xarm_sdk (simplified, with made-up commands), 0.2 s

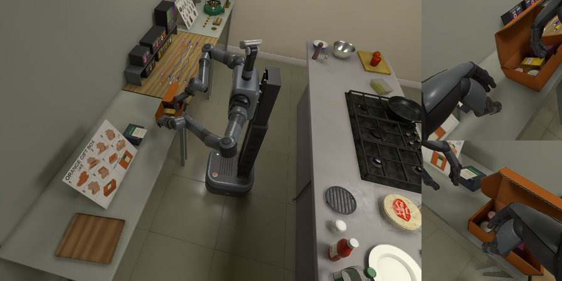R 466 48 967, -8 27 -96, 99 9 -5, 34, tips 17 21 124, 26 71 125, 6 73 125, -15 72 121. L 524 232 983, 13 -23 -96, -85 48 -23, 34, tips 17 -21 124, 26 -71 125, 6 -71 125, -15 -71 121. Base. Camera 182 1247 2161, 2 -62 -78, -99 -12 7
right.set_servo_cartesian([465.5, 47.7, 966.8, -176.8, -15.9, 94.6])
right.set_gripper_position(302)
right.move_thumb(17.2, 21.5, 123.9)
right.move_index(25.7, 71.1, 125.1)
right.move_middle(5.6, 72.9, 124.5)
right.move_ring(-14.8, 72.2, 120.9)
left.set_servo_cartesian([523.8, 232.3, 983.4, -166.7, -7.8, -121.2])
left.set_gripper_position(302)
left.move_thumb(17.1, -20.8, 123.9)
left.move_index(25.7, -71.4, 124.9)
left.move_middle(5.6, -71.5, 124.8)
left.move_ring(-14.8, -71.3, 121.0)
base.move(0.0, 0.0, 0.0)

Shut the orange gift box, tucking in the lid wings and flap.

right.set_servo_cartesian([475.9, 19.6, 961.6, -187.0, -30.4, 104.5])
right.set_gripper_position(248)
right.move_thumb(17.2, 25.8, 123.4)
right.move_index(25.9, 68.9, 124.6)
right.move_middle(5.6, 70.6, 124.5)
right.move_ring(-14.2, 70.3, 120.5)
left.set_servo_cartesian([539.5, 213.7, 981.6, -163.5, -13.5, -113.0])
left.set_gripper_position(271)
left.move_thumb(17.2, -23.1, 123.4)
left.move_index(26.0, -70.2, 124.9)
left.move_middle(5.6, -69.8, 124.8)
left.move_ring(-15.0, -70.1, 121.0)
base.move(0.1, 0.0, -0.1)
